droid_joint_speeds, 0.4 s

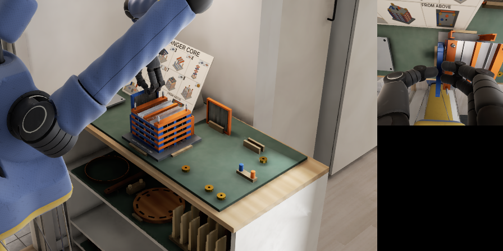R joints 130 16 -117 115 -60 28 -83, 635 33 185, -1 1 -100, 1 -100 -1, 5, tips 0 -16 159, 15 11 160, -15 11 160. Torso joints 609. Camera -580 -1558 1247, 57 64 -52, 75 -67 0

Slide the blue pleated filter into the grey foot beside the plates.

[-0.08, -0.03, -0.06, 0.03, 0.06, -0.12, 0.03, 1.00, 0.000, 0.000, 0.000, 0.000, 0.000, 0.000, 0.000, 0.000, 0.000, -0.002]
